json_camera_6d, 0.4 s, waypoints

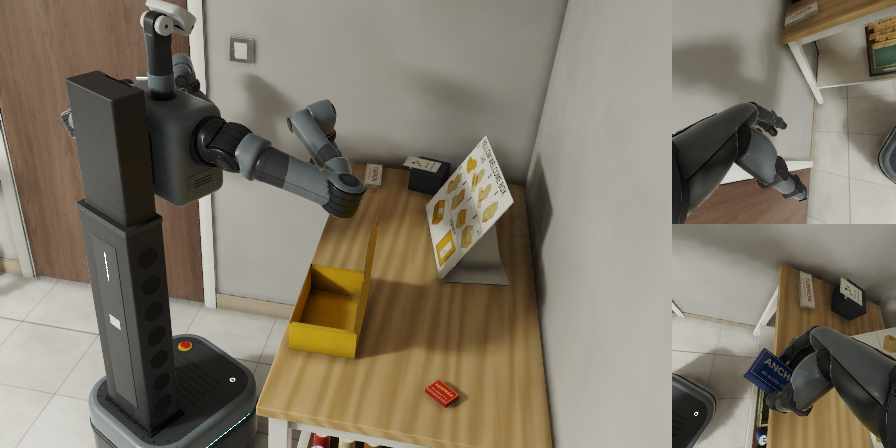R -51 -137 2021, -29 92 24, 57 -4 82, 43, tips 17 12 124, 26 72 125, 6 72 125, -15 71 121. L -449 -317 2255, -28 87 40, -83 -1 -56, 88, tips 17 6 124, 28 -99 125, 6 -99 125, -17 -99 121. Base. Camera 1870, 6 -85 -53
{"right": {"position": [-0.051, -0.137, 2.021], "rotation": [-0.770, -0.381, 0.512, 0.566, -0.036, 0.824], "gripper": 0.043, "thumb": [0.017, 0.012, 0.124], "index": [0.026, 0.072, 0.125], "middle": [0.006, 0.072, 0.125], "ring": [-0.015, 0.071, 0.121]}, "left": {"position": [-0.449, -0.317, 2.255], "rotation": [0.480, 0.488, -0.729, -0.831, -0.014, -0.557], "gripper": 0.088, "thumb": [0.017, 0.006, 0.124], "index": [0.028, -0.099, 0.125], "middle": [0.006, -0.099, 0.125], "ring": [-0.017, -0.099, 0.121]}, "base": [0.000, 0.000, 0.000]}

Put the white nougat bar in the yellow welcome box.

{"right": {"position": [-0.050, -0.136, 2.019], "rotation": [-0.766, -0.384, 0.515, 0.570, -0.036, 0.821], "gripper": 0.028, "thumb": [0.017, 0.031, 0.122], "index": [0.025, 0.062, 0.123], "middle": [0.006, 0.066, 0.124], "ring": [-0.015, 0.069, 0.120]}, "left": {"position": [-0.448, -0.317, 2.254], "rotation": [0.480, 0.490, -0.728, -0.831, -0.014, -0.557], "gripper": 0.088, "thumb": [0.017, 0.006, 0.124], "index": [0.029, -0.099, 0.125], "middle": [0.006, -0.099, 0.125], "ring": [-0.017, -0.099, 0.121]}, "base": [-0.015, 0.001, -0.135]}
